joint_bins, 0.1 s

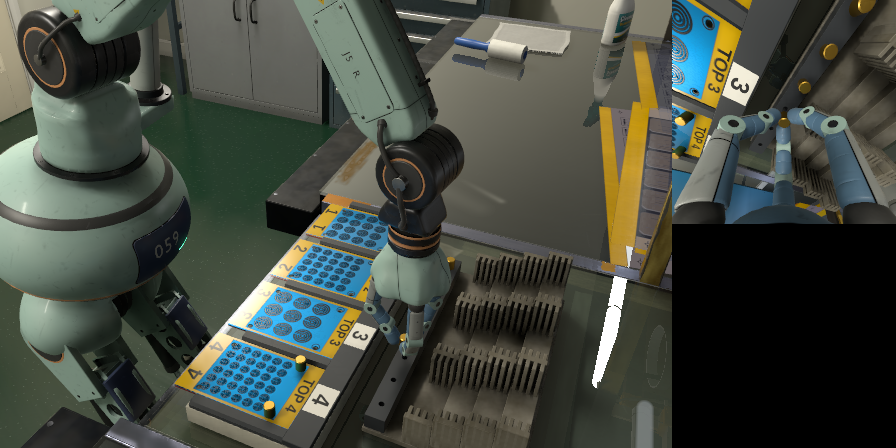R joints 10 38 101 3 33 -10, 485 -92 846, 0 0 -100, 100 -4 0, 9, tips 0 -13 146, 11 7 146, -11 5 146. Torso joints 284. Base. Camera 613 -677 1428, -29 77 -57, 93 36 1

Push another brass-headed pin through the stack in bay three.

131 121 138 129 125 112 0 128 128 128 128 128 128 128 128 128 128 128 128 128
